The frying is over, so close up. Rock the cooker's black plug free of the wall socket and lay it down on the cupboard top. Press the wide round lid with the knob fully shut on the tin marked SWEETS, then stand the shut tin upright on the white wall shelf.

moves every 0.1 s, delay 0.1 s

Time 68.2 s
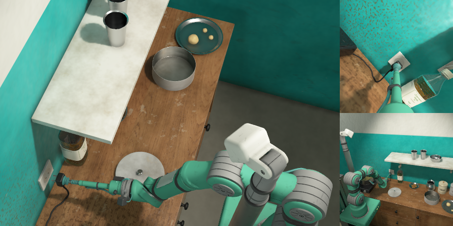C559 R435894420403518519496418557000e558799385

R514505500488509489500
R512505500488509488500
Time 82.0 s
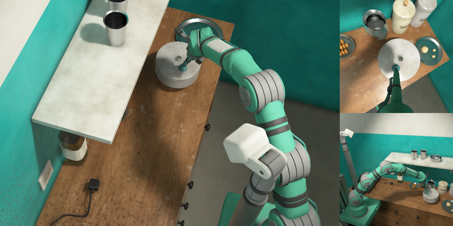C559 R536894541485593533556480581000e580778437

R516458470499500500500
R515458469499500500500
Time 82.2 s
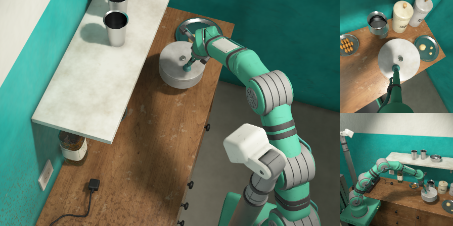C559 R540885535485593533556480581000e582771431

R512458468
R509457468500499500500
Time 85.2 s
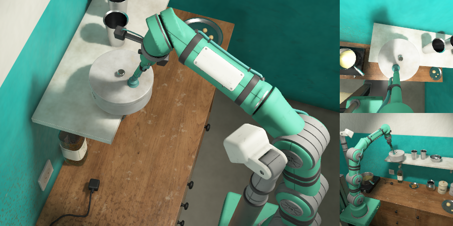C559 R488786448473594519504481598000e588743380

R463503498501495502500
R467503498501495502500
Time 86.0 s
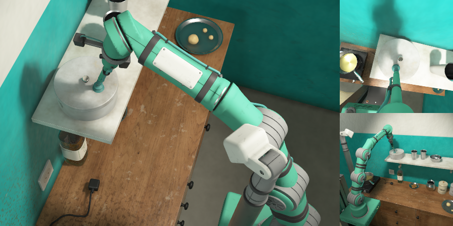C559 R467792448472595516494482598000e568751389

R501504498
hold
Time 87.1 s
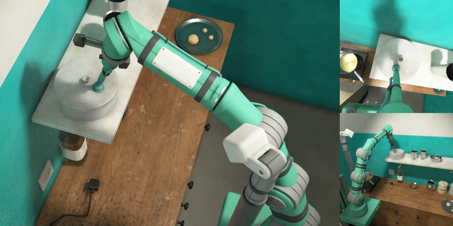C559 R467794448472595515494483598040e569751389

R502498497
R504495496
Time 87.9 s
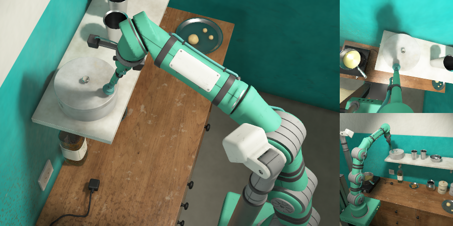C559 R477787442471595515494482598040e577746384

R535489477501500500500
R531491480
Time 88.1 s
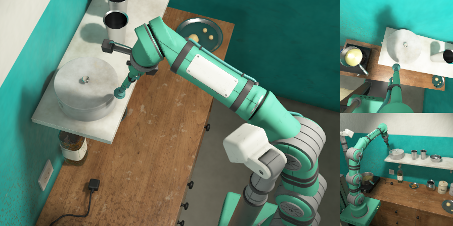C559 R485784437470594516494481598040e586743379

R526493483501500499500
R520494486
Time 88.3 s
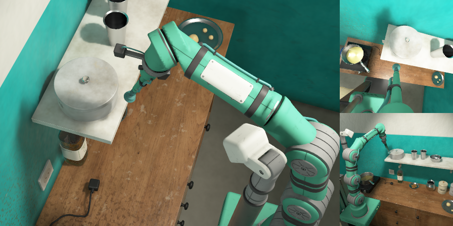C559 R492783433470594517494480598040e594741374

R513496490500500500500
R506498495
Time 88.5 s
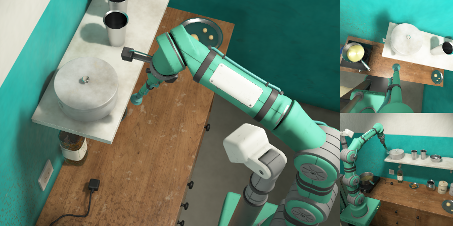C559 R495782431470594518494480598040e598740372

hold
hold
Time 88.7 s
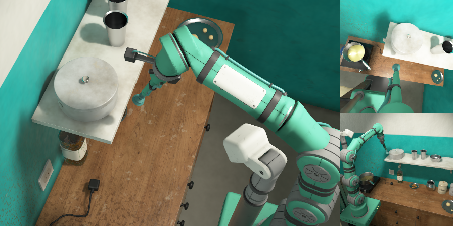C559 R496781431470594518494480598040e600740371

hold
hold
R501500498
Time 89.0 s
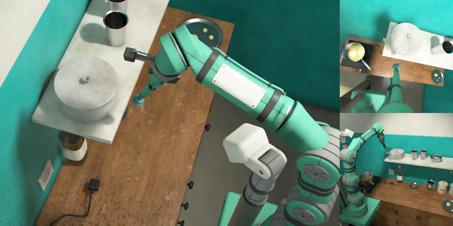C559 R496782431470594517494480598040e599740371

hold
R502500497
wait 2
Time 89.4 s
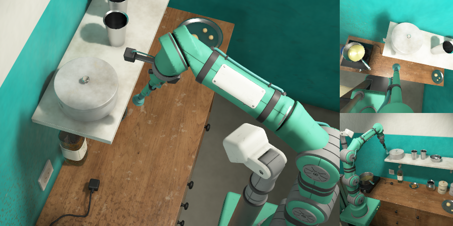C559 R496782431470594517494480598040e600740371

hold
hold
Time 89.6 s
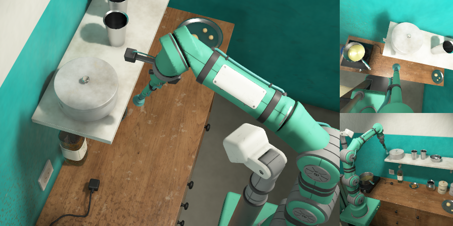C559 R496782431470594517494480598040e600740371

hold
hold
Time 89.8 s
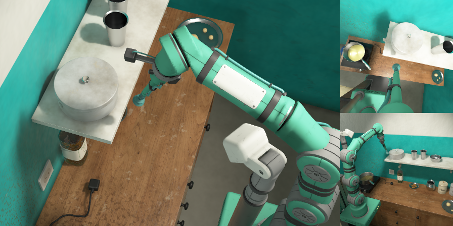C559 R496782431470594517494480598040e600740371

hold
hold
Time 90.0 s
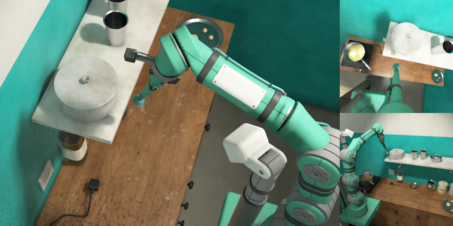C559 R496782431470594517494480598040e600740371

hold
hold
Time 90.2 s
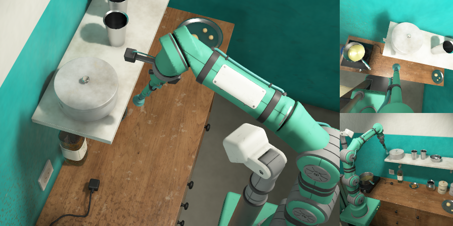C559 R496782431470594517494480598040e600740371

done
